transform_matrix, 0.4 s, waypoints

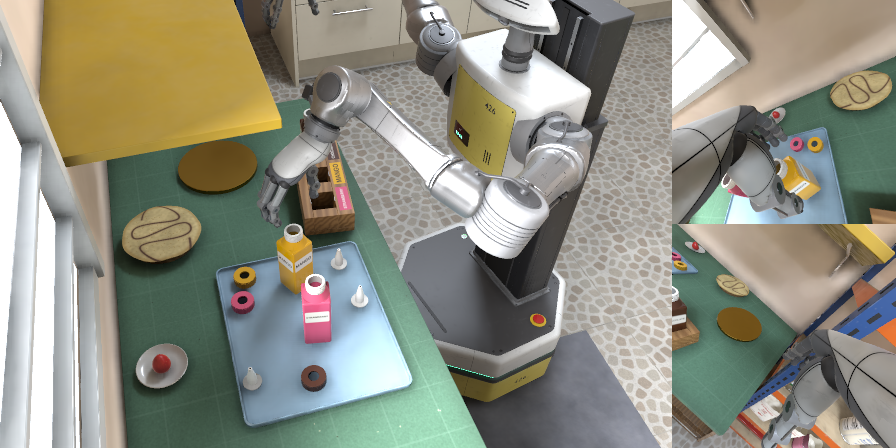R 407 -418 1064, 0 0 -100, 100 0 0, 104, tips 9 -10 133, 25 112 135, 7 113 135, -11 113 131. L 658 133 1007, -1 0 -100, -98 -22 1, 81, tips 11 -2 134, 25 -99 136, 7 -99 135, -11 -100 132. Base. Camera 960 938 1815, -31 -63 -71, -90 44 0
right matrix: 0.000 1.000 -0.001 0.407 1.000 0.000 0.000 -0.418 0.000 -0.001 -1.000 1.064; gripper: 0.104; thumb: 0.009 -0.010 0.133; index: 0.025 0.112 0.135; middle: 0.007 0.113 0.135; ring: -0.011 0.113 0.131
left matrix: 0.219 -0.976 -0.005 0.658 -0.976 -0.219 0.001 0.133 -0.002 0.005 -1.000 1.007; gripper: 0.081; thumb: 0.011 -0.002 0.134; index: 0.025 -0.099 0.136; middle: 0.007 -0.099 0.135; ring: -0.011 -0.100 0.132
base: 0.000 0.000 0.000

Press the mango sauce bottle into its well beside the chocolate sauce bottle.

right matrix: 0.000 1.000 -0.002 0.407 1.000 0.000 0.000 -0.419 0.000 -0.002 -1.000 1.064
left matrix: 0.285 -0.958 0.002 0.677 -0.958 -0.285 0.000 0.167 0.001 -0.002 -1.000 0.999; thumb: 0.011 -0.003 0.134
